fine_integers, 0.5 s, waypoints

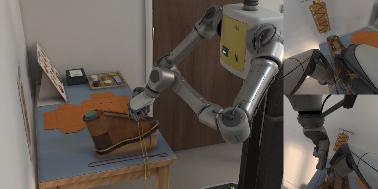R 577 45 214, 39 36 -85, 91 0 42, 4, tips 17 36 122, 18 65 124, 7 47 80, -11 44 71. L 584 72 199, -18 -32 -93, -98 -1 19, 0, tips 18 -43 122, 19 -57 124, 7 -48 69, -11 -46 61. Base. Camera 941 1406 935, -24 -88 -41, -96 27 -2
57750,4543,21400,20090,21900,8548,388,1731,3598,12181,1831,6549,12431,721,4663,7962,-1110,4356,7089,58377,7170,19890,20084,-19218,1341,0,1847,-4339,12230,1947,-5693,12356,728,-4778,6947,-1116,-4635,6143,0,0,0

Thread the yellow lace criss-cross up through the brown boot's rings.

58043,4852,20667,20100,21895,8607,402,1737,3595,12177,1847,6469,12418,716,4677,7985,-1111,4355,7027,58388,7217,19899,20083,-19220,1341,0,1854,-4792,12043,1996,-5304,12169,724,-4787,6924,-1115,-4652,6119,-1,-4,1
